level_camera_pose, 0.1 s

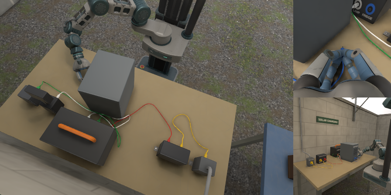R -278 900 494, 32 57 -75, -81 58 9, 3, tips 0 -7 160, 11 0 160, 0 14 155, -14 0 156. Base. Camera 922, 8 90 42, 100 -9 0
R430725374532557425419558509003t500500500i500500500m500500500r500500500 B500500500

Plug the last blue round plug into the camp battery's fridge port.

R430725374532557425419558509000t500511495i486500493m500496499r504500499
